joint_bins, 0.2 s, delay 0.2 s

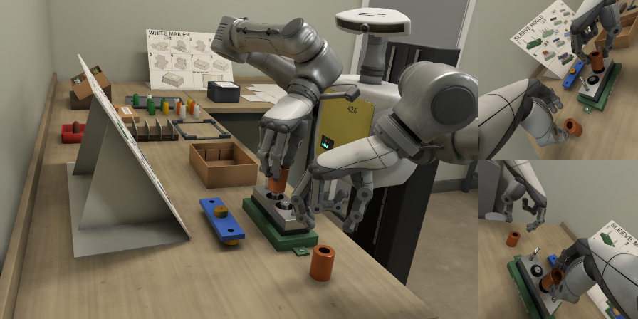R joints 116 13 -70 82 -109 77 -108, 497 281 107, 11 6 -99, 89 44 12, 26, tips 15 29 134, 26 71 136, 6 70 135, -11 46 60. L joints -21 107 37 114 116 -60 -6, 511 464 100, 0 0 -100, -84 55 0, 41, tips 14 -22 134, 25 -79 135, 7 -79 135, -11 -43 71. Torso joints 496. Base. Camera 882 892 388, -41 -84 -35, -91 41 8

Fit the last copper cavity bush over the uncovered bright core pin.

128 128 128 128 128 128 128 26 128 128 128 128 128 128 128 128 128 128 128 128 127 128 127 128 128 130 127 101 128 128 128 128 128 128 128 128 128 128 128 128 128 128 128 128
